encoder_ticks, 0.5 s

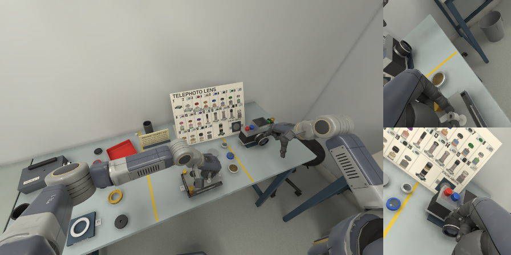R joints 83 59 -73 96 64 -71 -7, 484 -400 191, 0 0 -100, 98 17 0, 70, tips 15 -13 123, 15 102 125, 6 43 74, -10 40 66, -21 39 60. L joints 12 60 -90 83 64 -50 -7, 418 -122 92, 0 0 -100, -22 98 0, 3, tips 15 -32 125, 16 -56 126, 6 -45 63, -11 -42 56, -22 -42 51. Torso joints 689. Base. Camera 115 -11 703, 70 -8 -71, -11 -99 0
2993,2716,1222,3138,2771,1237,1967,70,15,-13,123,15,102,125,6,43,74,-10,40,66,-21,39,60,2185,2728,1023,2992,2780,1484,1964,3,15,-32,125,16,-56,126,6,-45,63,-11,-42,56,-22,-42,51,689,0,0,2048

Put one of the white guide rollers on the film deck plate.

2993,2716,1222,3138,2771,1237,1967,71,15,-12,123,15,106,124,6,43,75,-10,40,67,-21,39,60,2184,2725,1022,2987,2780,1487,1960,0,16,-43,121,18,-45,123,6,-45,63,-11,-43,56,-22,-42,51,689,0,0,2048
